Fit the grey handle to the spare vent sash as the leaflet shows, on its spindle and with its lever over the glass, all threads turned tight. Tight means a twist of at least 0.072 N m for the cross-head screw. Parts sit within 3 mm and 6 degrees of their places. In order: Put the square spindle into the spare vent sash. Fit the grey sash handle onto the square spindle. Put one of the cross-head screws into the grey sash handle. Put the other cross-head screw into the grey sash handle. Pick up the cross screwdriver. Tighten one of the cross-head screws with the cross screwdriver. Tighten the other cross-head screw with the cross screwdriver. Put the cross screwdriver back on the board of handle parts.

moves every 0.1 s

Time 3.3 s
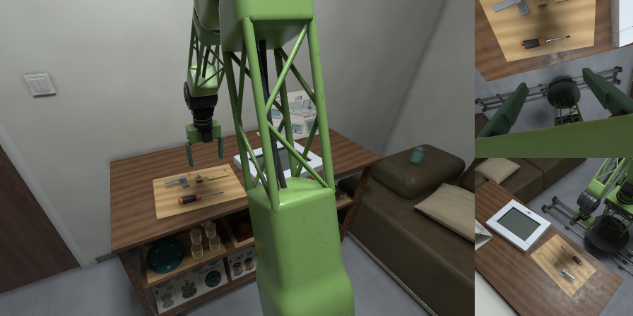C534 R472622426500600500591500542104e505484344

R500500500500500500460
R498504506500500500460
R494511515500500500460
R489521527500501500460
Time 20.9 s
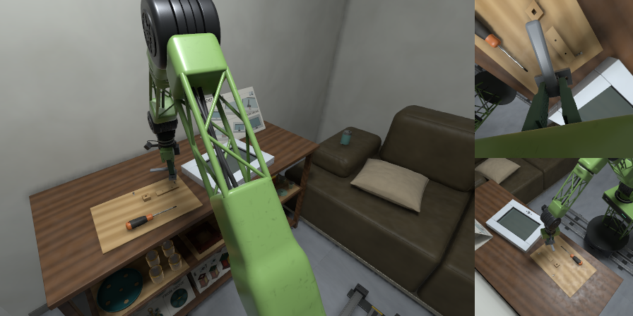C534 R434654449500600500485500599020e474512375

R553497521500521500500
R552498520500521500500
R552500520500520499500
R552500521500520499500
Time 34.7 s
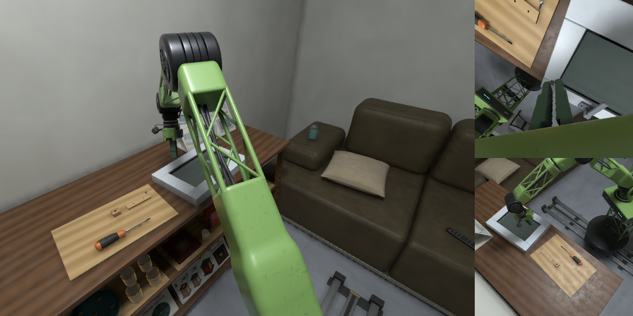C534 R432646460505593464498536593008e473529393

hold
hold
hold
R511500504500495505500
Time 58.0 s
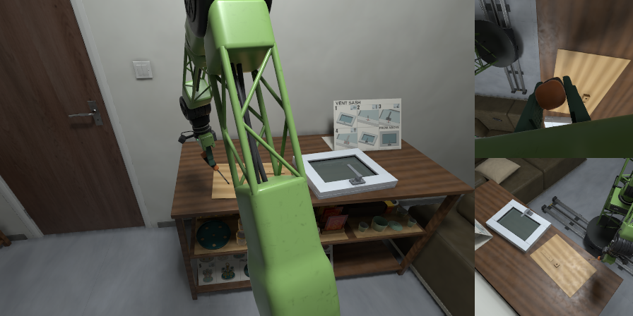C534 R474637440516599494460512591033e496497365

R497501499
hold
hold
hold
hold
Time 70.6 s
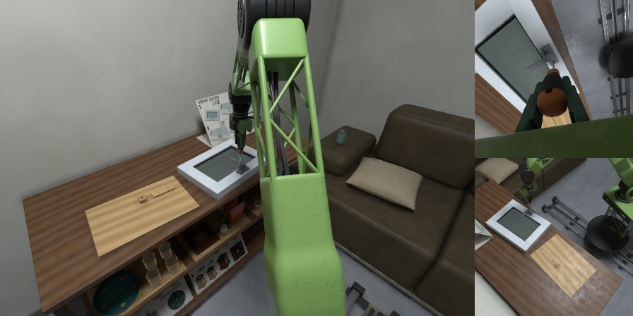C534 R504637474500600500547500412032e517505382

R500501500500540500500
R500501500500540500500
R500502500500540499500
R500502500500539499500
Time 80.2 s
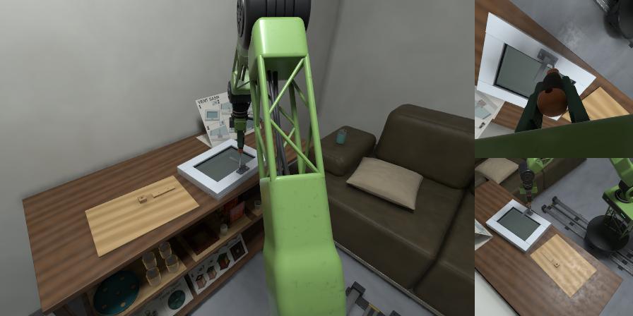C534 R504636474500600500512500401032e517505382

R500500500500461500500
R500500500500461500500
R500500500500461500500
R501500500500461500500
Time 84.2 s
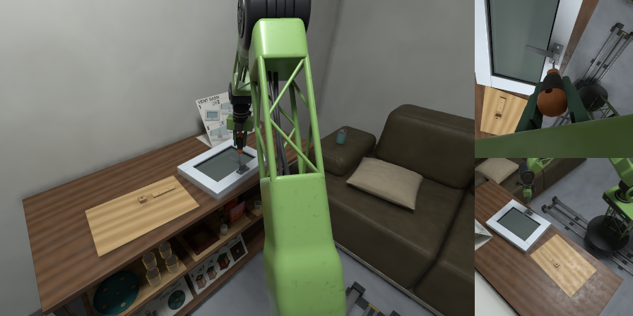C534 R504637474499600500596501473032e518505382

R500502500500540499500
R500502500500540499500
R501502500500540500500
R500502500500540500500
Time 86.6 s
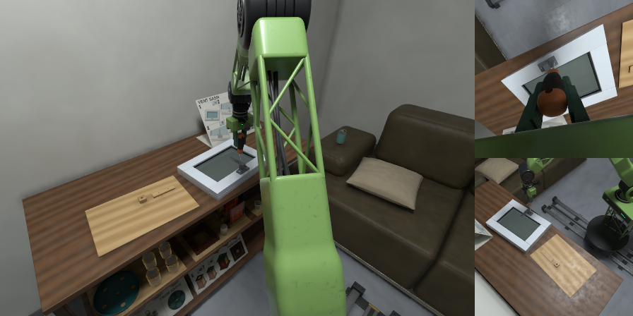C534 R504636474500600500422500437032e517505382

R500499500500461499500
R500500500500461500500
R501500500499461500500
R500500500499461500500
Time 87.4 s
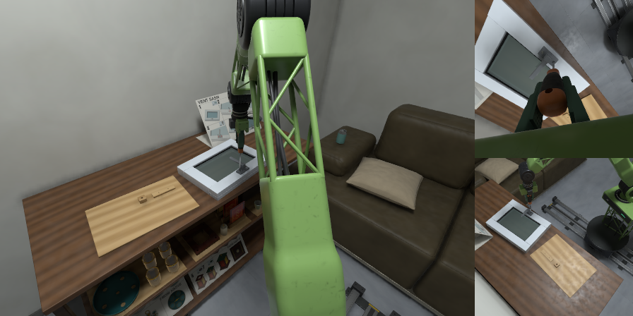C534 R504636474500600500532500405032e517505382

R501500500500461500500
R500500500500461500500
R500499500500461500500
R500499500500461500500
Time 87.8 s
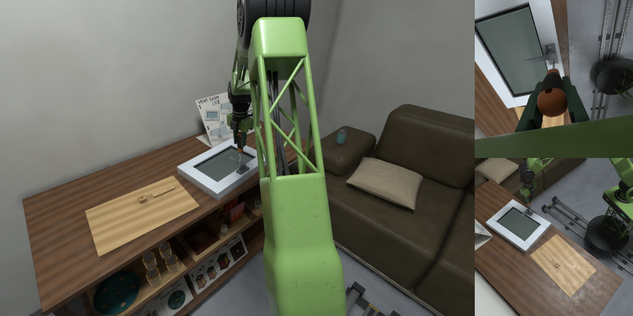C534 R504636474500600500581500441032e517505381

R501500500500460500500
R500500500500460500500
R500500500500461500500
R500500500500461500500
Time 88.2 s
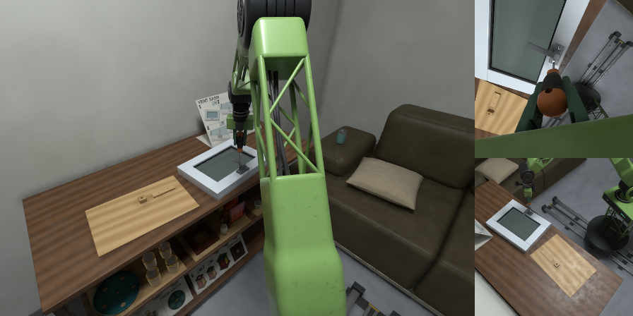C534 R504636474500600500600500498032e517505382

R500500501500461500500
R500500501500461500500
R500500500500461500500
R500499500500461500500
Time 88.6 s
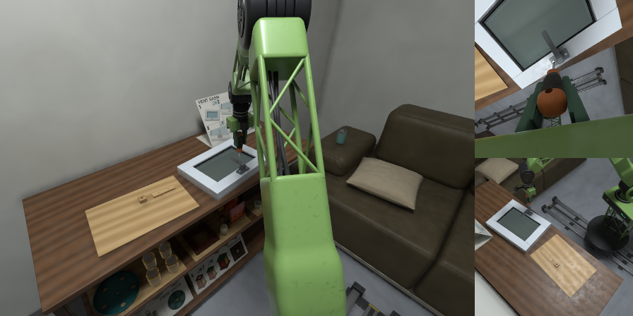C534 R504636474500600500583500555032e518505382

R500499500500460499500
R500500500500460499500
R500500500500461500500
R500500500500461500500
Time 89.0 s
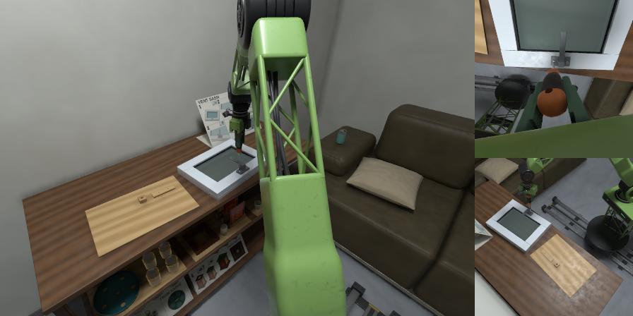C534 R504636474500600500536500593032e517505382

R500500500500461500500
R500500500500461500500
R500500500500461500500
R500500500500462500500
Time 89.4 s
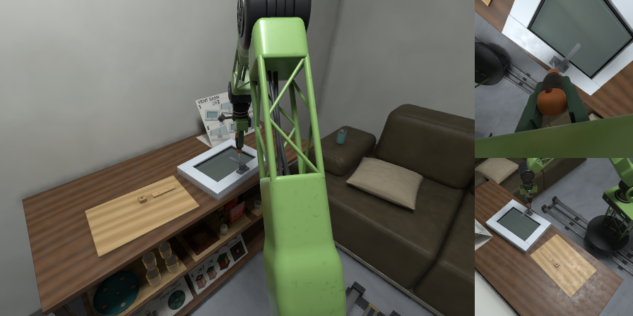C534 R504636474500600500476500597032e517505382

R500502500500474500500
R500505500
R500504500500512500500
R500502500500530500500
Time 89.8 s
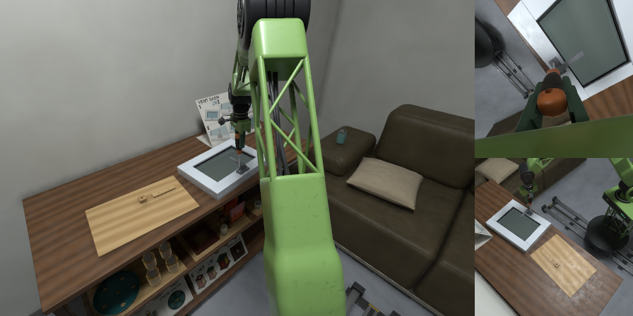C534 R504637474500600500462500593032e517505382

R500502500500538500500
R500501500500540500500
R500501500500540500500
R500501500500540500500
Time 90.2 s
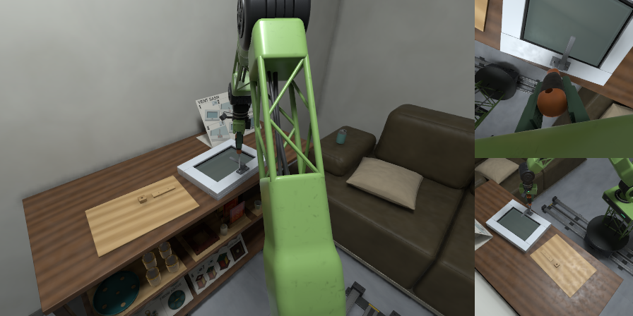C534 R504637474500600500521500598032e517505382

R500501500500540500500
R501501500500540500500
R501501500500540500500
R500501500500540500500
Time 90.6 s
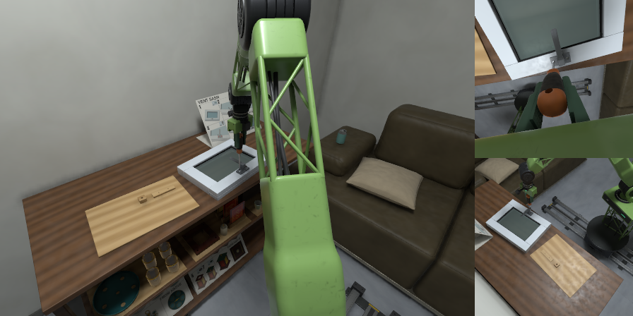C534 R504637474499600500574500567032e517505382

R500501500500539499500
R500501500500539500500
R501501500500540500500
R500501500500540500500
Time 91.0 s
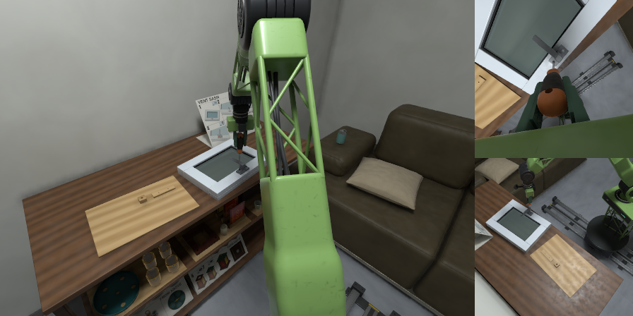C534 R504637474499600500599501512032e517505382

R500501500500539499500
R500501500500539499500
R500501500500540500500
R500501500500540500500
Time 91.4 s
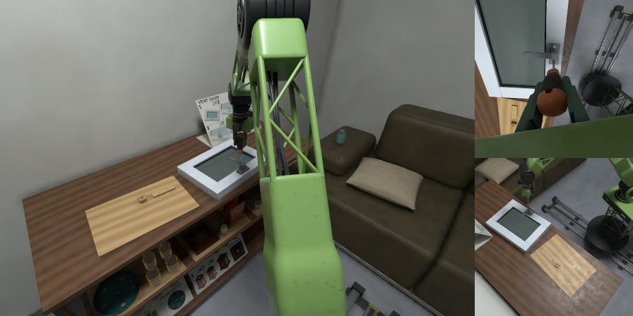C534 R504637474500600500588500452032e517505382

R500501500500539500500
R500501500500539500500
R500501500500540500500
R500501500500540499500
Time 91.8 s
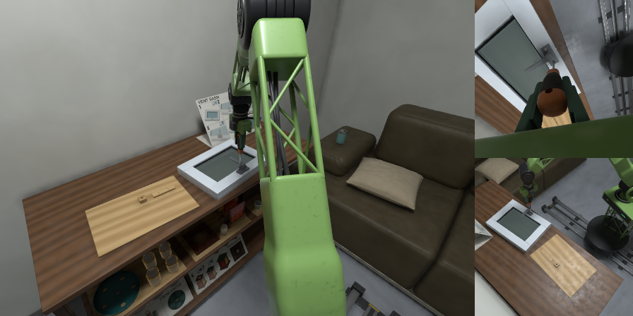C534 R504637474499600500544501410032e517505382

R500501500500539499500
R500501500500539500500
R501501500500540500500
R500501500500540500500
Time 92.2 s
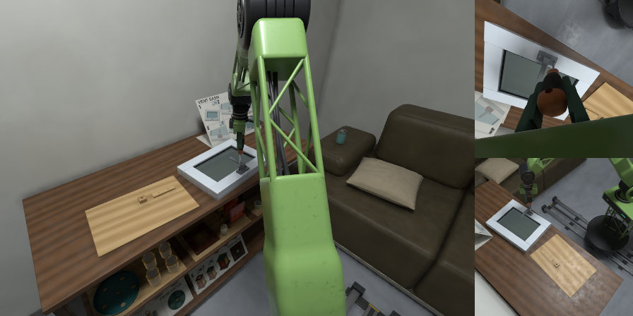C534 R504637474499600500485500401032e517505382

R500501500500540499500
R500501501499540500500
R500501501499539500500
R500501500500539500500
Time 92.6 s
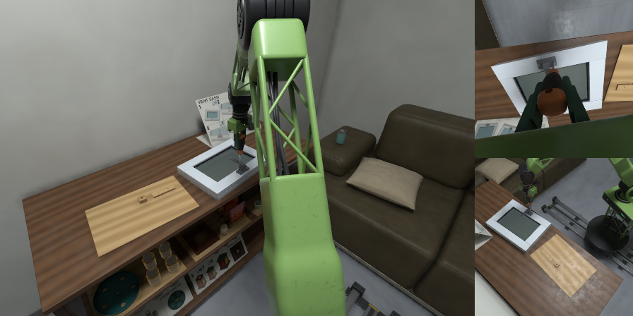C534 R504637474499600500431499428032e517505382

R500501500500539499500
R501501500500529500500
R500501500500513500500
hold
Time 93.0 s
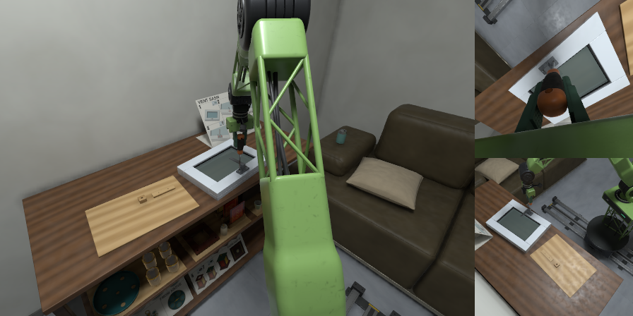C534 R504637475499600500407500463032e517505382

hold
hold
R501498500500498500500
R500496500500493500500
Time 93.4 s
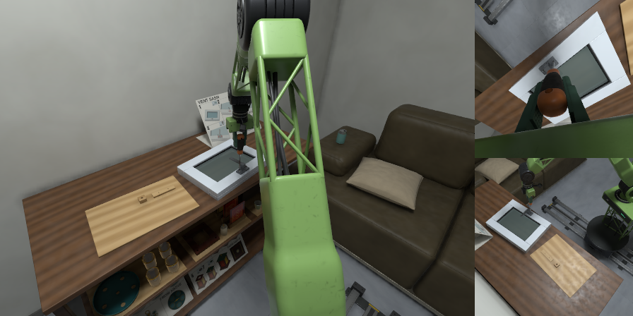C534 R504637474500600500408500462032e517505382

R500496500500480500500
R500498500500467499500
R500499500500462499500
R500499500500461500500
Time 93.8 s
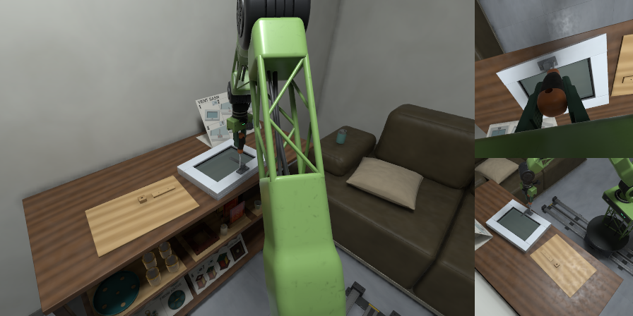C534 R504636474500600500432501426032e517505382

R500500500500460500500
R500500500500461500500
R500499499500461500500
R501499499500461500500
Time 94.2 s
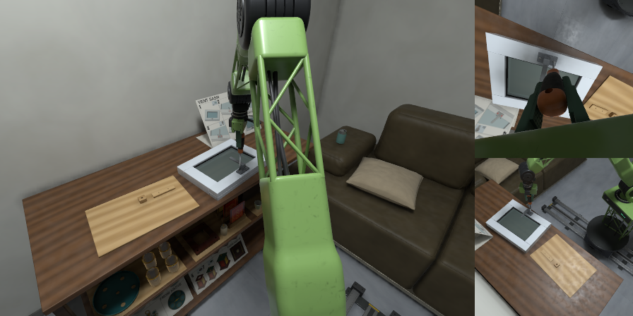C534 R504636474500600501487501401032e517505382

R500500500499461500500
R500500500499460500500
R500500500500460500500
R500499500500461500500
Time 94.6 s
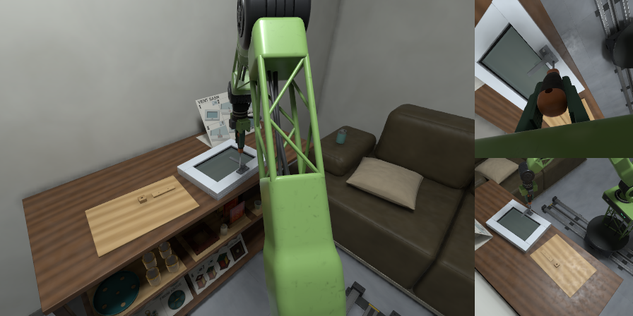C534 R504636474500600500547500412032e517505382

R500500500500461500500
R500500500500461500500
R501500500500461500500
R500500500500461500500
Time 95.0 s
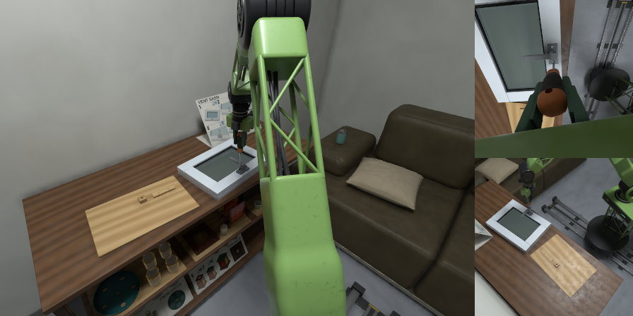C534 R504636474500600500589500454032e517505382

R500500500500461500500
R500499500500460500500
R500500500500460500500
R500500500500461500500
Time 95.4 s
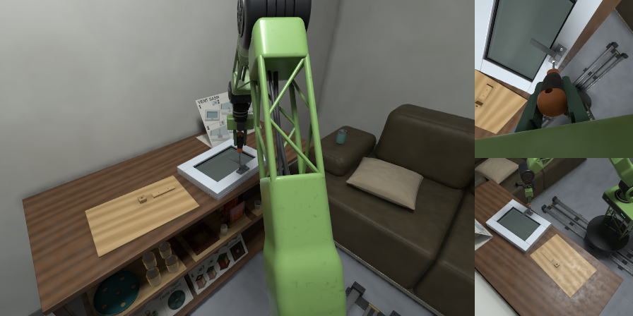C534 R504636474500600500599500513032e517505382

R500500500500461500500
R501500501500461500500
R501500501500461500500
R500500500500461500500
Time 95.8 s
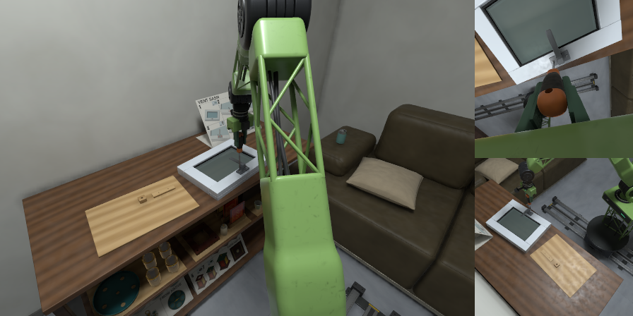C534 R504636475500600500574500567032e518505382

R499499500500461500500
R500499500500460500500
R500500500500460500500
R500500500500461500500
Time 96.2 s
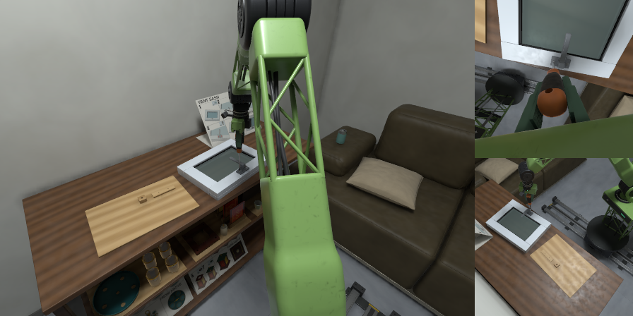C534 R504636474500600500521500598032e517505382

R500500500500461500500
R500500500500461500500
R500500500501462500500
R499502500501474500500
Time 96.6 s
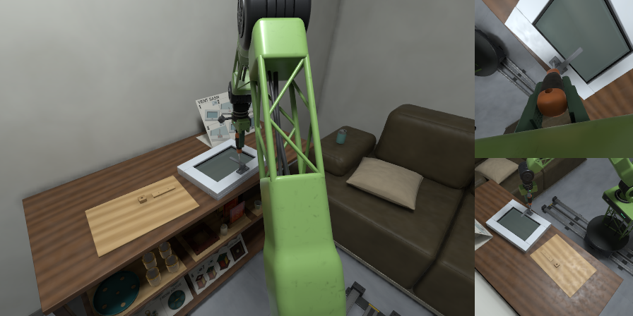C534 R504636474500600500462500593032e518505382

R500505500500491500500
R500505501500512500500
R500502500500530500500
R500501500500538500500
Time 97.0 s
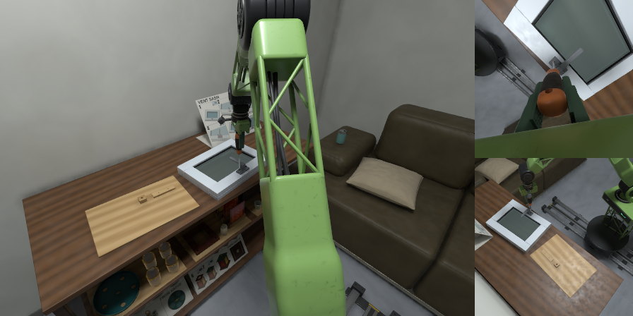C534 R504637475500600500475500597032e517505383

R500501500500540500500
R500501500500541500500
R500501500500540500500
R500501500500540500500
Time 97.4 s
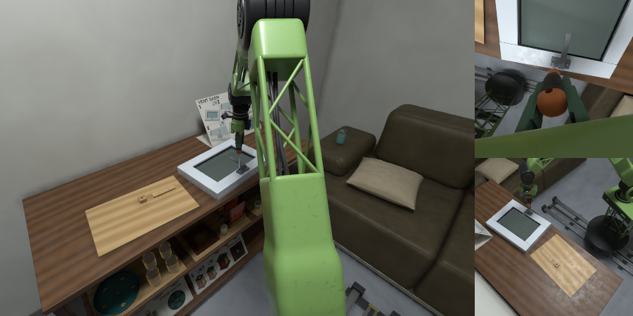C534 R504637475500600500536500593032e517505382

R501501500500540500500
R500501500500539500500
R500501500500539500500
R500501500500540500500
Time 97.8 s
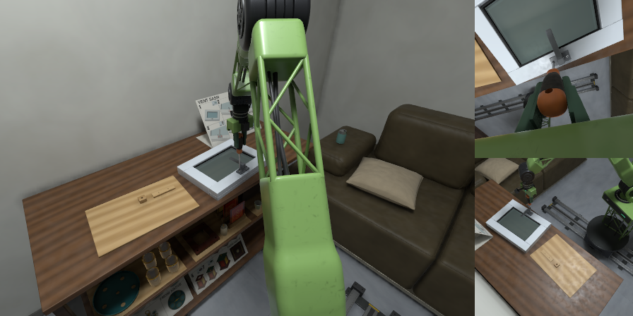C534 R504637474500600500583500555031e517505383

R500501500500540500500
R500501500500540500500
R500501500500540500500
R500501500500539500500
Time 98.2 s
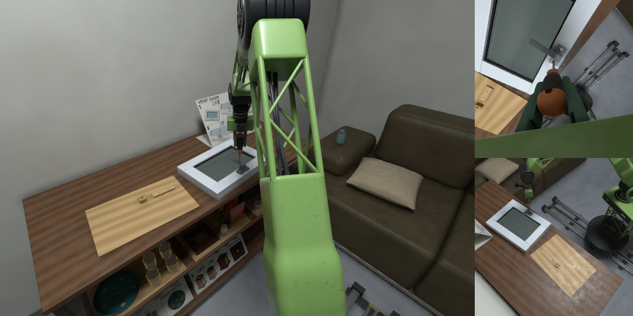C534 R504637474500600500600500496031e517505383

R500501500500539500500
R500501500500540500500
R500501500500540500500
R500501500500539499500
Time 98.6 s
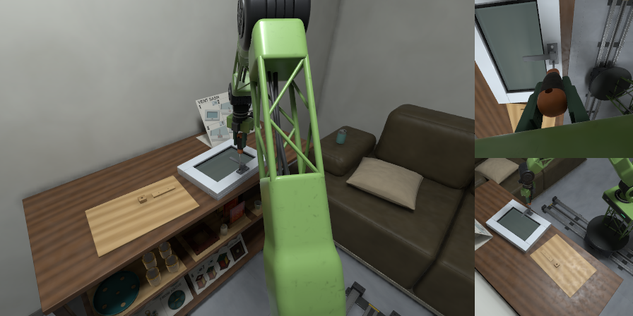C534 R504637474499600500580500439031e517505383

R500501500500539499500
R500501500500540500500
R500501500500540500500
R500501500500539499500
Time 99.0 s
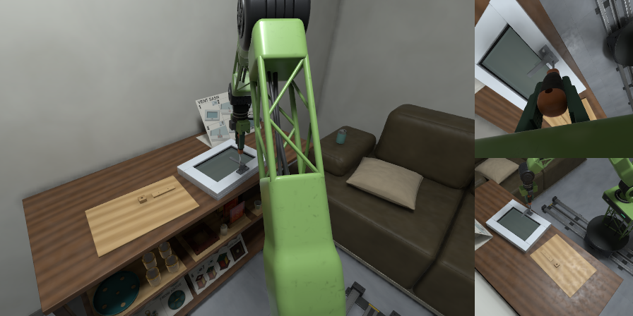C534 R504637474499600500530500405031e517505382

R500501500500539499500
R501501500500540500500
R501501500500540500500
R500501500500540499500
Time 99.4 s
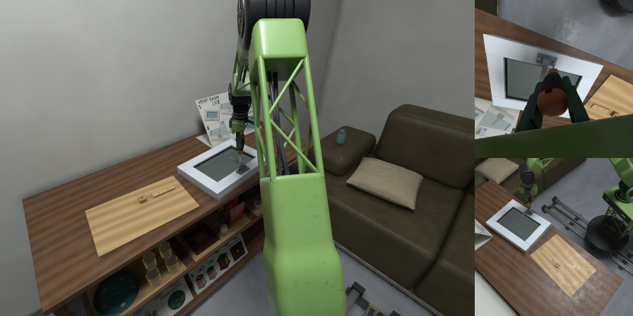C534 R504638474499600500470500405031e517505382

R500501500500539499500
R500501500500539500500
R500501500500540500500
R500501501500540499500
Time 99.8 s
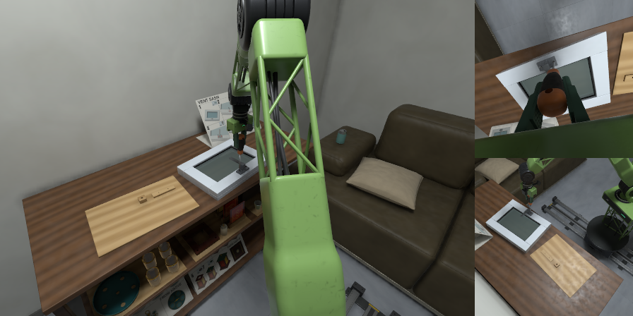C534 R504638474500600500420500440032e517505382

R500501501500529500500
R501501500500512500500
hold
R500501500
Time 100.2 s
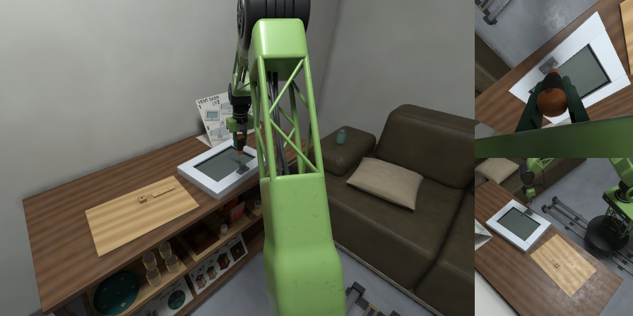C534 R504638474500600500407500463031e517505382

hold
R500499500
R500496500500497500500
R500495500500485499500
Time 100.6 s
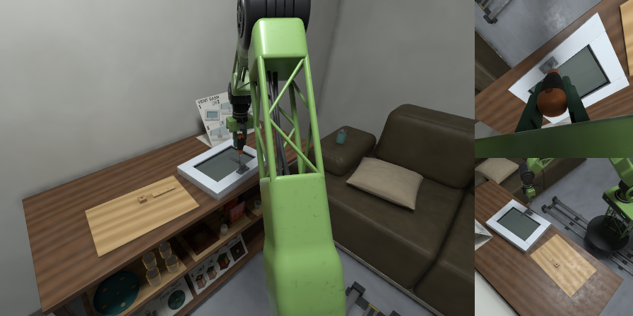C534 R504637474500600500409500458032e517505382

R500497500500471499500
R500500500500463500500
R501500500500461500500
R500499500500461500500
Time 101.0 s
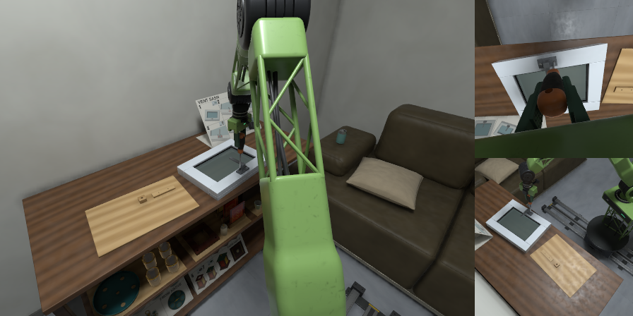C534 R504636474500600500446501416032e517505382

R499500500500461500500
R500500499500461500500
R501500499499460500500
R501499500499460500500
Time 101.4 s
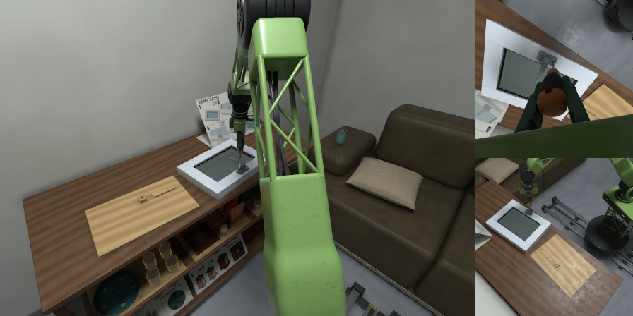C534 R504636474500600500504500400032e517505382

R500500500500461500500
R500500500500461500500
R500499500500461500500
R500500500500461500500
